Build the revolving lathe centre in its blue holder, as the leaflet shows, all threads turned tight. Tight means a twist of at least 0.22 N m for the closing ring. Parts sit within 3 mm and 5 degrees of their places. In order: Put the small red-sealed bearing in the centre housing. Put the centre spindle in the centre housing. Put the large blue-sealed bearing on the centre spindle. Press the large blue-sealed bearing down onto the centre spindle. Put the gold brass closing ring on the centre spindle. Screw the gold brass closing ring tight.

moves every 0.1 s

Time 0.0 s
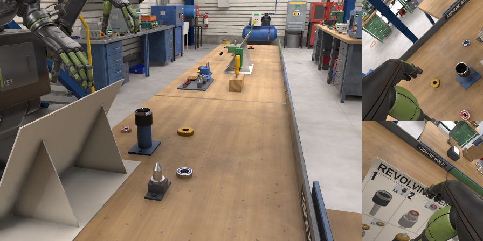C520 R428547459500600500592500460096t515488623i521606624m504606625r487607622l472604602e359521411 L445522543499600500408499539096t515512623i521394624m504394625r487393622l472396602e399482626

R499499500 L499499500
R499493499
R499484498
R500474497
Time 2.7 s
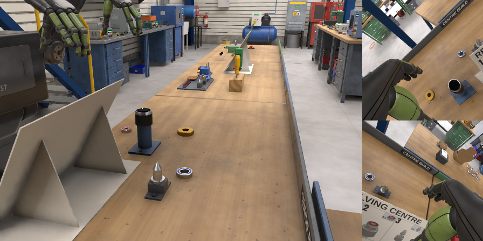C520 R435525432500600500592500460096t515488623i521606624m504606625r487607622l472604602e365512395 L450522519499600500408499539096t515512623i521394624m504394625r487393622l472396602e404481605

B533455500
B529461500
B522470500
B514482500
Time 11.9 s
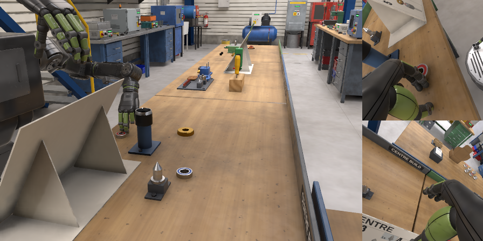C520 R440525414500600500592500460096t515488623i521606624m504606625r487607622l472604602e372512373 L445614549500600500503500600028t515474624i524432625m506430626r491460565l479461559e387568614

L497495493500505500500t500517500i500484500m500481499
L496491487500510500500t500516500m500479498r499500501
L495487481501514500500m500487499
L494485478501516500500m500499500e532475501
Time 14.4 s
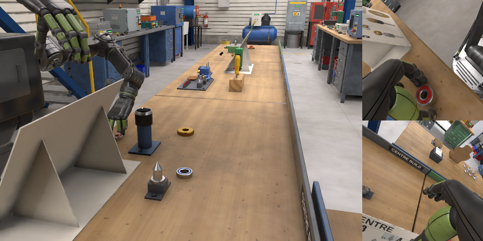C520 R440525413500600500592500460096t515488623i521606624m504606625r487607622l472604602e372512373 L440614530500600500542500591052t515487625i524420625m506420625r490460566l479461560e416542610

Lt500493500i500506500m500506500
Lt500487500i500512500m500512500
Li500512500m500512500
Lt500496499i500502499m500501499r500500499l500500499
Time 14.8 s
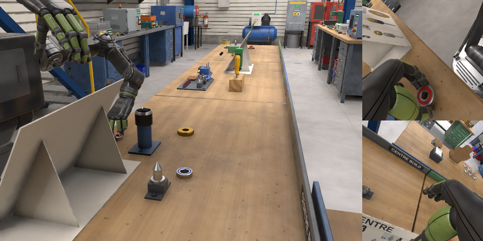C520 R440525413500600500592500460096t515488623i521606624m504606625r487607622l472604602e372512373 L440614530500600500542500591035t515479625i524429626m506429626r490460566l479461560e416542610

Lt501489497i499503499m500503498r500499498l500500498
Lt502478494i499508498m500507497r500500497l500500497
Lt502474492i499512497m499512496r500500497
Lt502476493i499513497r500500497l501500497
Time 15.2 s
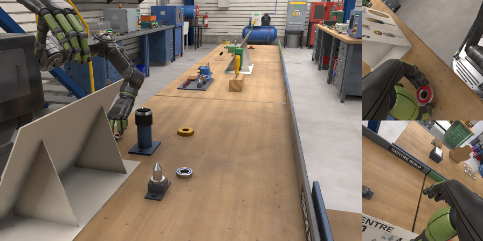C520 R440525413500600500592500460096t515488623i521606624m504606625r487607622l472604602e372512373 L440614530500600500542500591032t515475624i524428625m506427625r490460563l479461557e416542610

Lt502475492i498516496m500515495r500500497
Lm500515496r500500497l501499498
Lm500514496r500500497l500500498
L499497499
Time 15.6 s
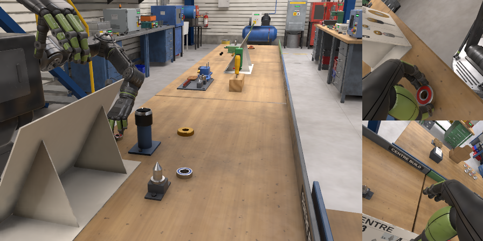C520 R440525413500600500592500460096t515488623i521606624m504606625r487607622l472604602e372512373 L440614530500600501542500591032t515476624i524429625m506429625r490460560l479460554e416542610

L499490499500496500500t502474492i498514497r500499497l500500498
L499480499500491500500
L499470498499488500500
L501462498500486499500r500499499l500499499
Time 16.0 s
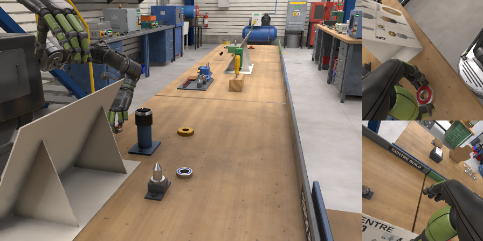C520 R440525414500600500592500460096t515488623i521606624m504606625r487607622l472604602e372512373 L440604530500600500529500596032t515476624i524429625m506429625r490459557l479460552e409551613

L504455496500485500500
L507450492500485500500
L512450488500485500500r499499499l500499499
L517454484500485500500
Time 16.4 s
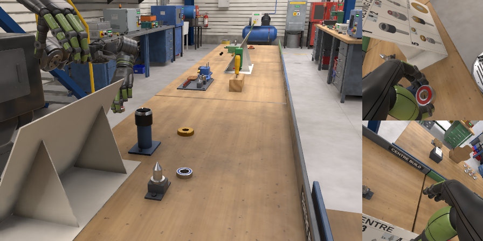C520 R440525413500600500592500460096t515488623i521606624m504606625r487607622l472604602e372512373 L445584526500600500506500600032t515476624i524429625m506429625r490458556l478459551e409551613

L524460480500485500500
L529466476500485500500
L532477473500485500500e525449481
L532487472500485499500e524456477
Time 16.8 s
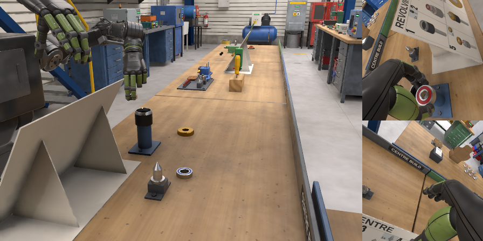C520 R440525413500600500592500460096t515488623i521606624m504606625r487607622l472604602e372512373 L458572516499600501484499599032t515476624i524429625m506429625r490458556l478458551e420529607

L528497476500486499500e520469479
L522504482499486499500e514479483
L513509489499489500500e508488490
L505510495499492499500e504496495
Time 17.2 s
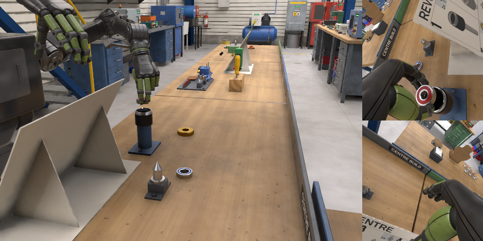C520 R440525413500600500592500460096t515488623i521606624m504606625r487607622l472604602e372512373 L467574509499600500466500594032t515476624i524429625m506429625r490458556l478458551e427518599

L501506499e502501499
hold
L499499500500500500500
L498500500
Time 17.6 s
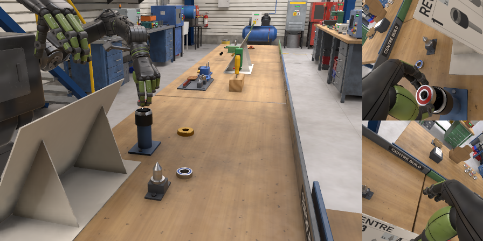C520 R440525413500600500592500460096t515488623i521606624m504606625r487607622l472604602e371511373 L467575509500600500464500593032t515476624i524429625m506429625r490458556l478458551e427519599

L498500500
L497504501
L497509501
L497509501
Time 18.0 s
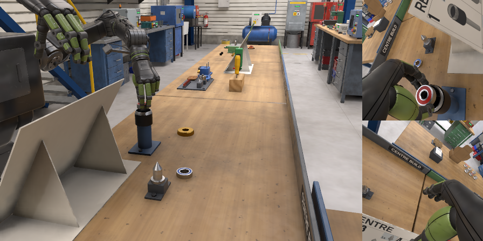C520 R440525413500600500592500460096t515488623i521606624m504606625r487607622l472604602e372512373 L467578509500600500464500593032t515476624i524429625m506429625r490458556l478458551e427519600

L498507500
hold
L499500500t501480494i499511497m500510497r500499500
Lt500493498i500504499m500503499
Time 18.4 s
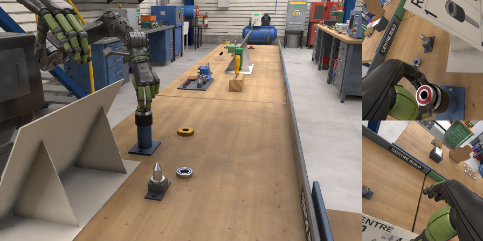C520 R440525413500600500592500460096t515488623i521606624m504606625r487607622l472604602e372512373 L467580509500600500464500593033t515476624i524429625m506429625r490458556l478458551e427520600

Lt500501500i500499500m500499500r500501500
Lt500503500i500496500m500497500r500501500
Lt500504500i499495500m500495500
Lt500509500i499491500m500491500r500501504l500501504
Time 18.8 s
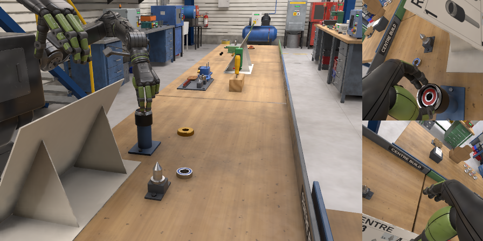C520 R440525413500600500592500460096t515488623i521606624m504606625r487607622l472604602e372512373 L467580509500600500464500593041t515480624i524425625m506424625r490458556l478458551e427520600

Lt500507500i500495500m500495500l500501503
Lt500504500r500501507l501502506
Ll500500503
Lr500500504l500500503
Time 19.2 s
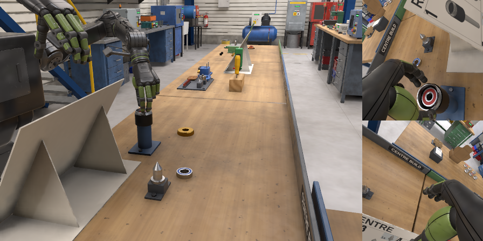C520 R440525413500600500592500460096t515488623i521606624m504606625r487607622l472604602e372512373 L467580509500600500464500593050t515486624i524420625m506420625r490460563l478460557e427520600

Lr500500502l500500502
Lr500500502
hold
L498499501l501500501
L497496505
L495493511
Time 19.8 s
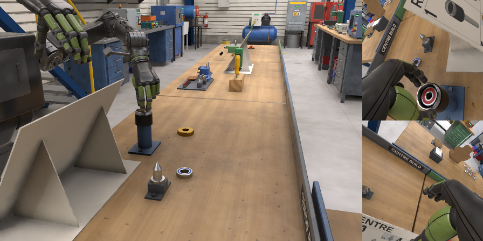C520 R440525413500600500592500460096t515488623i521606624m504606625r487607622l472604602e372512373 L466579510500600500464500593050t515486624i524420625m506420625r490460566l479460559e427521601

L493495517l500501501
L491500520
L492505517501500500500
L495508511
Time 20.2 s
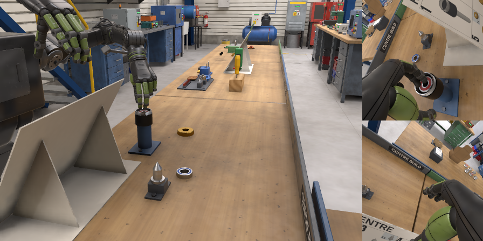C520 R440525413500600500592500460096t515488623i521606624m504606625r487607622l472604602e372512373 L464579517500600500464500593050t515486624i524420625m506420625r490460566l478461560e420530607

L497508504
L498506501
L498503501
L498503502m500500501
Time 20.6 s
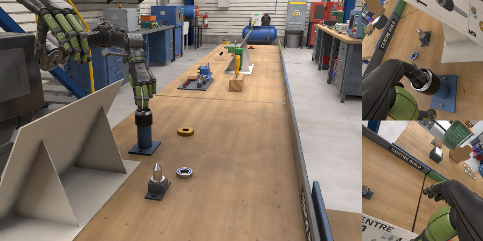C520 R440525413500600500592500460096t515488623i521606624m504606625r487607622l472604602e372512373 L463582519500600500464500593050t515486624i524421625m506421624r490460566l478461560e419532608

L498503503
L498504503
L498504503
L498504502i499502500m500501501
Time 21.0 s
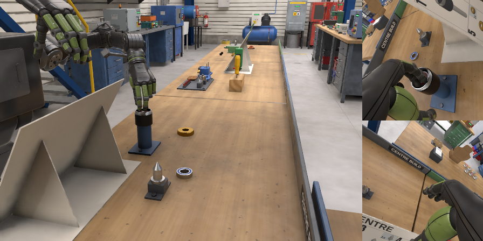C520 R440525413500600500592500460096t515488623i521606624m504606625r487607622l472604602e372512373 L463582519501600499464501593051t515486624i524420625m506419625r490460566l478461560e419534608

L498505501
L499507500m500502501
L499508499
L499508499
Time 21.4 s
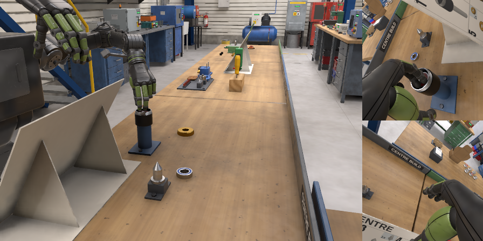C520 R440525413500600500592500460096t515488623i521606624m504606625r487607622l472604602e372512373 L463582519501600499464502593049t515486624i524422625m506422625r490460566l478461560e419533608

L499509500m501499502
Li500499501
L499504501i500498501
L499500500m501496502
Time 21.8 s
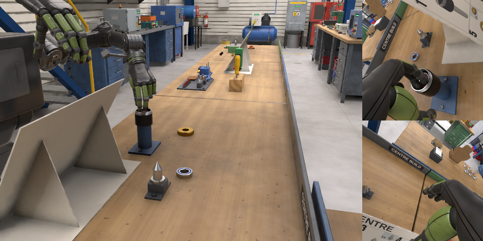C520 R440525413500600500592500460096t515488623i521606624m504606625r487607622l472604602e372512373 L463582518501600499464502593048t515486624i523423626m506423625r490460566l478461560e419532608

L500498496i500498500m501496502
L501496493
Lm500496501
Lm500500499
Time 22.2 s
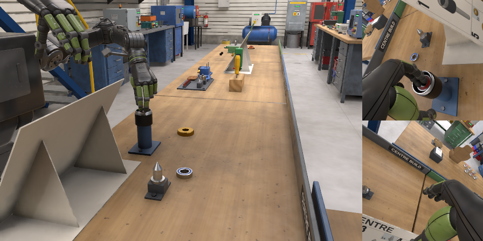C520 R440525413500600500592501460096t515488623i521606624m504606625r487607622l472604602e372512373 L464581517500600501464499593051t515486624i524421626m507419627r490460566l478461560e421528606

L498498499m499501499
hold
hold
L499500501
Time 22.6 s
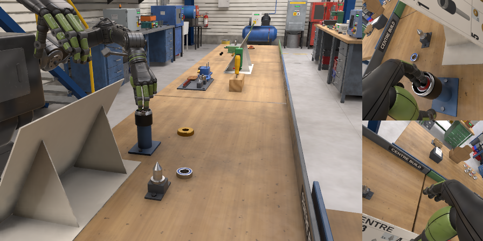C520 R440525413500600500592500460096t515488623i521606624m504606625r487607622l472604602e372512373 L464581517500600501464499593050t515486624i524421626m506420626r490460566l478461560e422528606

L499501502
L499504501
L500506500
L498505501
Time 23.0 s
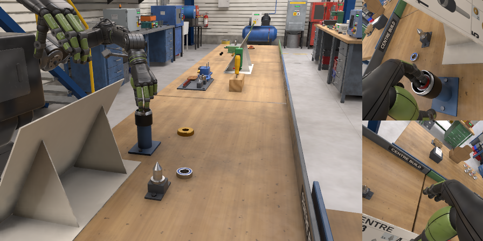C520 R440525413500600500592500460096t515488623i521606624m504606625r487607622l472604602e372512373 L464582517501600500464500593050t515486624i524421626m506421625r490460566l478461560e421529606

L496505502
L497508502
L498511501
L498514502
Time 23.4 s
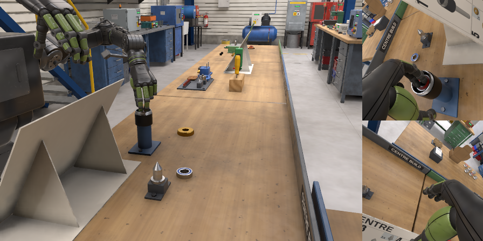C520 R440525413500600500592500460096t515488623i521606624m504606625r487607622l472604602e372512373 L464582517502600499464502593049t515486624i523421625m506422624r490460566l478461560e421530607

L498517502
L498518501
L498519500m501496502
L498518501i501496501
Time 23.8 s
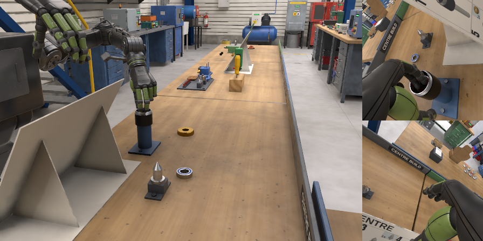C520 R439524413500600500592500460096t515488623i521606624m504606625r487607622l472604602e372512373 L464584516503600497464504593046t515486624i523425624m506425623r490460566l478461560e421530607

Lm501493503
Li501494501m502492503
Li501493502m501491504
Lm501490504
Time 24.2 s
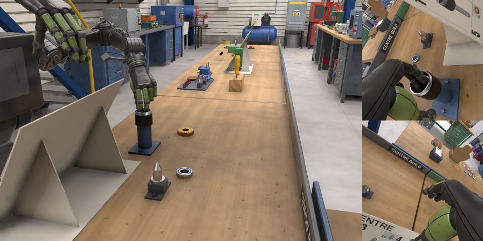C520 R439524414500600500592500460096t515488623i521606624m504606625r487607622l472604602e372512373 L464584516503600497464504593046t515486624i524424624m506425623r490460566l478461560e421530607

Li501492502m501489504
L498518502m501488504
L498520501i501492501
L498522501i501491501m501487504
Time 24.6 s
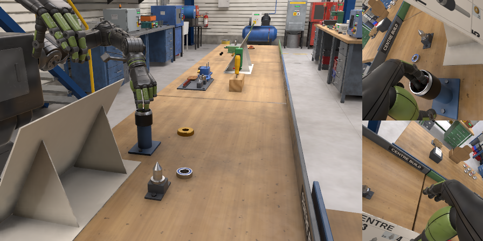C520 R439524414500600500592500460096t515488623i521606624m504606625r487607622l472604602e372512373 L464584516503600496464505593047t515486624i524423625m506424624r490460566l478461560e421530607

hold
Li501490501m502486504
Lm502486503
Li501490501
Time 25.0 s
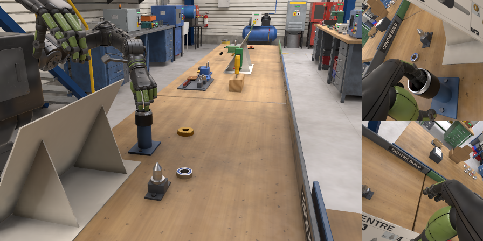C520 R439524414500600500592500460096t515488623i521606624m504606625r487607622l472604602e372512373 L464585516503600496464504593048t515486624i524422625m506423625r490460566l478461560e421531607

Lm501485503
L498518500
Lm501486503
Li502490501m501486503
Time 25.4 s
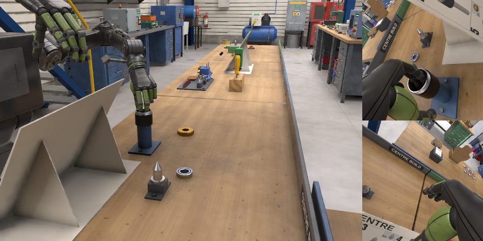C520 R439524414500600500592500460096t515488623i521606624m504606625r487607622l472604602e372512373 L464586516503600496464505593050t515486624i523422625m507420625r490460566l478461560e421531607

hold
hold
L498509500
L498499500m501488503
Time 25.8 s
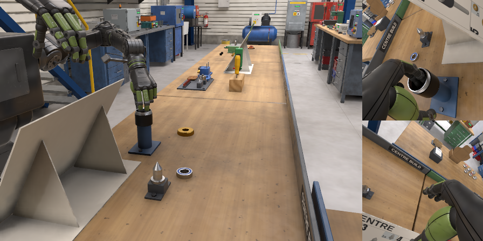C520 R439524414500600500592500460096t515488623i521606624m504606625r487607622l472604602e372512373 L464585517502600498463503593053t515486624i524419626m507417626r490460566l478461560e421531607

L499484498i501491500m501490503
L499469497i500501500m500493502
L498459498i499507499m499505499
L497458500i499508499m499511497
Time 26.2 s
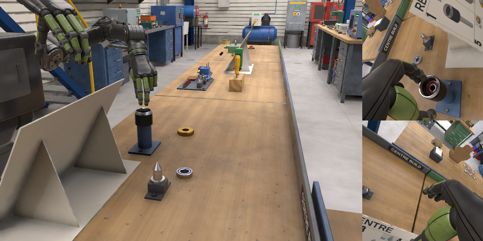C520 R440525413499600500592501460096t515488623i521606624m504606625r487607622l472604602e371512373 L464572516500600500464500593056t515486624i524417626m507412628r490460566l478461560e421526606

L497464501m499511497e500492498
L498473500
L499485500
hold
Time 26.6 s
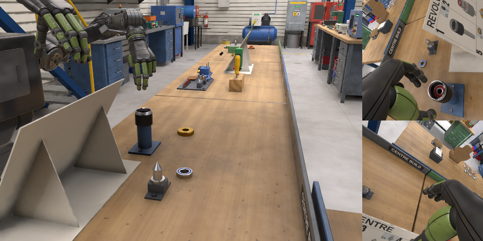C520 R440525413500600500592500460096t515488623i521606624m504606625r487607622l472604602e372512373 L464563517500600501464499593050t515486624i524420625m506420625r490460566l478461560e421523605

hold
hold
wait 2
L499500500
hold
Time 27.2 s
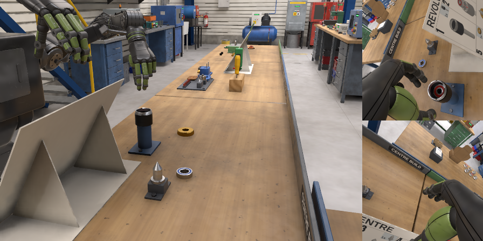C520 R440525413500600500592500460096t515488623i521606624m504606625r487607622l472604602e372512373 L464563517500600501464499593050t515486624i524420625m506420625r490460566l478461560e421523605

hold
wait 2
L499499500499499500500
L500499502
L502499504499498500500
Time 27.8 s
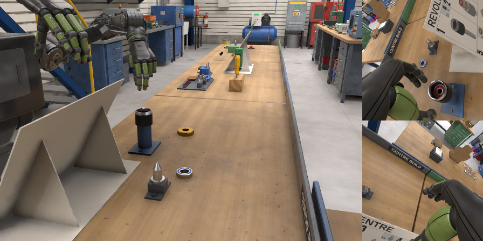C520 R440525413500600500592500460096t515488623i521606624m504606625r487607622l472604602e372512373 L464563517500600500463500593050t515486624i524420625m506420625r490460566l478461560e421524605

L503498506499497500500e496502503
L503498507499497500500e495501503
L504498508498497500500e495505504
L505499509497496501500e494506505
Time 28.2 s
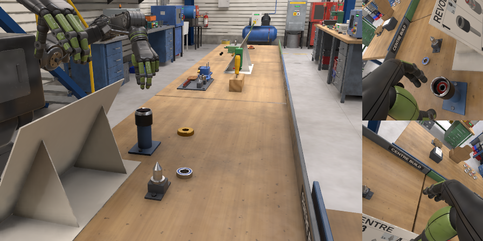C520 R440525413500600500592500460096t515488623i521606624m504606625r487607622l472604602e372512373 L466563520499600498459502591050t515486624i524420625m506421625r490460566l478461560e419526607

L505499510497495501500e494508505
L505499510497495501500e495512505
L505500510496495501500e494512505
L506501509496496501500e494511505
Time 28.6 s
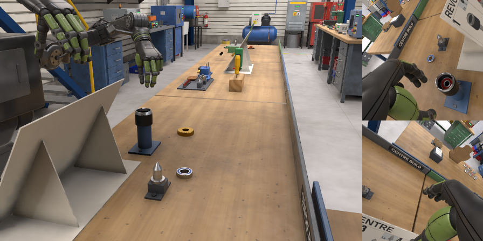C520 R440525413500600500592500460096t515488623i521606624m504606625r487607622l472604602e372512373 L469563524498600492452506588050t515486624i524420625m506421625r490460566l478461560e416531610

L505502507495496501500e496516504
L505503506495496502500e498519503
L505503503494497503500e501517501
L505505500494498503500e501516500
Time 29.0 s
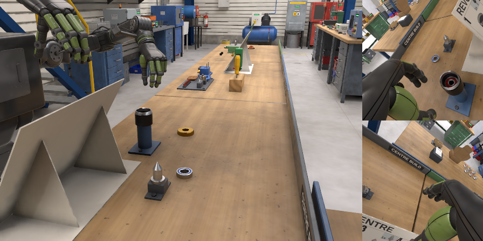C520 R440525414500600500592500460096t515488623i521606624m504606625r487607622l472604602e372512373 L472565527495598483447512584050t515486624i524420625m506421625r490460566l478461560e415538611

L504504497494499502500e504517499
L504504493494500502500
L503503489495501502500e510520494
L503503486495502503500e512518492
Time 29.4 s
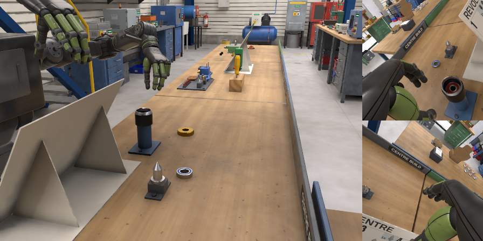C520 R440525413500600500592500460096t515488623i521606624m504606625r487607622l472604602e372512373 L474567524492597475446517583050t515486624i524420625m506421625r490460566l478461560e417546609

L503504482495503503500e514517490
L502502479496504502500e516515488
L501501476497505501500e518512486
L500499474498506500500e520507485
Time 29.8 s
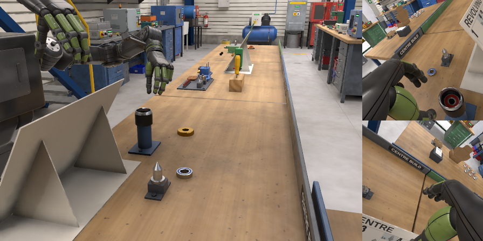C520 R440525413500600500592500460096t515488623i521606624m504606625r487607622l472604602e372511373 L475568515487594469451521585050t515486624i524420625m506421625r490460566l478461560e425553604

L499498472499507500500e521502484
L498496472500507500500e522500482
L497495472501507499500e521498481
L497495473502507498500e521495480
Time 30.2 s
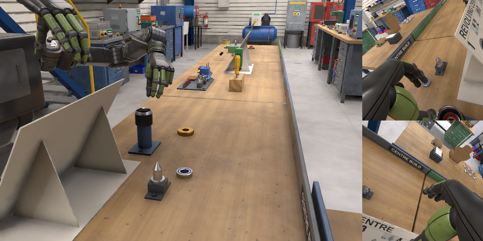C520 R440525413500600500592500460096t515488623i521606624m504606625r487607622l472604602e372512373 L475568504484594470459521589050t515486624i524420625m506421625r490460566l478461560e434553596

L497494473503507497500e520490481
L496494475504507496500e518488482
L496493478504506496500e517486481
L497493480505505496500e515483483
